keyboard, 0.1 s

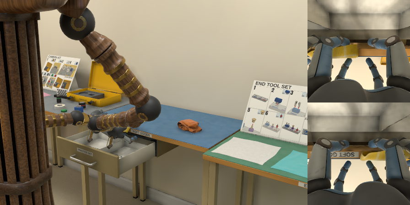R -131 669 1914, 56 37 74, -40 -66 64, 86, tips 0 -53 179, 53 0 179, 0 53 179, -53 0 179. L -252 670 2008, 56 38 74, -72 65 22, 80, tips 0 51 178, 50 0 178, 0 -49 178, -50 0 178. Base. Camera 795, 0 26 97, 100 0 0

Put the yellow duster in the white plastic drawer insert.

R> a1 r1 s1 x6 thumb 0 1 0 L> a1 r1 s1 x13 thumb 0 -1 0 index -1 0 0 middle 0 1 1 ring 1 0 0
